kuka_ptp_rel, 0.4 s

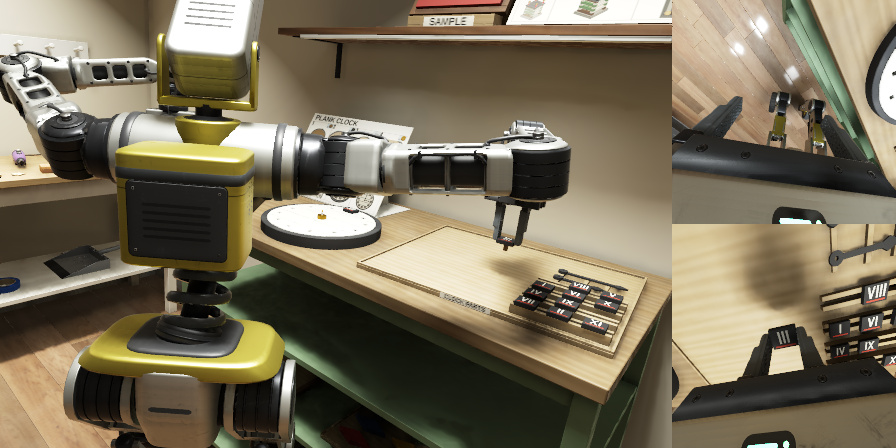R joints 74 117 -70 102 -82 94 26, 212 -583 100, 0 -1 -100, -63 -78 1, 35. L joints 114 47 -91 117 -68 97 -109, 360 162 171, 0 0 -100, 0 -100 0, 110. Torso joints 344. Base. Camera -744 -204 388, 96 -2 -29, 1 -100 8

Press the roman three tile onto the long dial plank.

R: PTP_REL {A1 -2.35, A2 -8.32, A3 5.66, A4 10.63, A5 0.52, A6 1.50, A7 20.14}
R: GRIP(0.0)
